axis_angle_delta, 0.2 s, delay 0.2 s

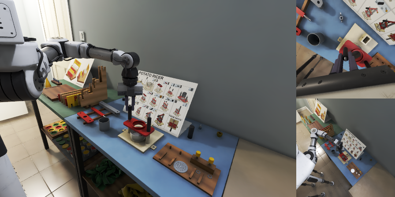R 581 -142 153, 1 0 -100, 59 -81 1, 17. Base. Camera 66 -458 456, 85 37 -38, 42 -91 6

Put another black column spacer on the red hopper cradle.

position: -0.1 0.1 -1.3; rotation: -0.55 -0.73 -0.40 0.1; gripper: 0.0
